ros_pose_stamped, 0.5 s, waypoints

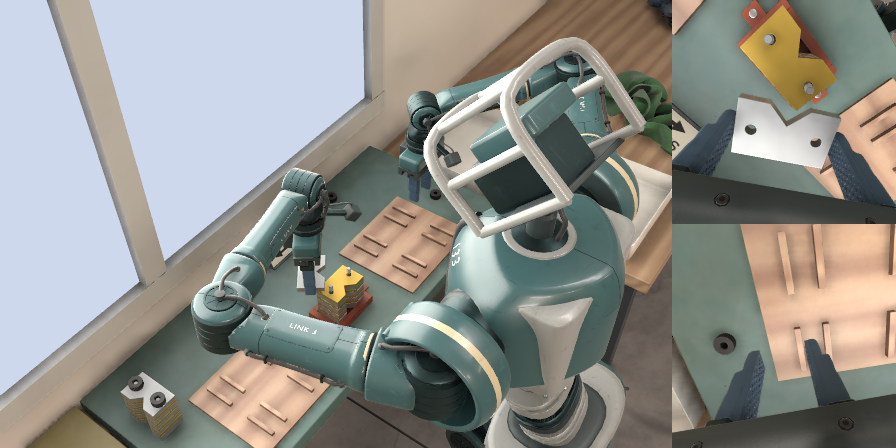R 422 -313 81, 0 1 -100, -5 100 1, 38. L 437 36 125, 0 0 -100, -60 80 0, 82. Base. Camera -247 761 1220, 46 -54 -70, -79 -62 -4
right_pose: {position: {x: 0.4224, y: -0.3134, z: 0.0806}, orientation: {x: 0.024, y: -1.000, z: -0.003, w: 0.000}}
right_gripper: {position: 0.0379}
left_pose: {position: {x: 0.4371, y: 0.0364, z: 0.1245}, orientation: {x: -0.318, y: 0.948, z: -0.002, w: 0.000}}
left_gripper: {position: 0.0820}
base: {forward: 0.0000, left: 0.0000, turn_left: 0.000}

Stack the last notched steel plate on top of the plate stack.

right_pose: {position: {x: 0.4274, y: -0.3872, z: 0.0527}, orientation: {x: 0.031, y: -1.000, z: 0.000, w: 0.002}}
left_pose: {position: {x: 0.4306, y: 0.0019, z: 0.1222}, orientation: {x: -0.021, y: 1.000, z: -0.001, w: -0.001}}
left_gripper: {position: 0.0723}
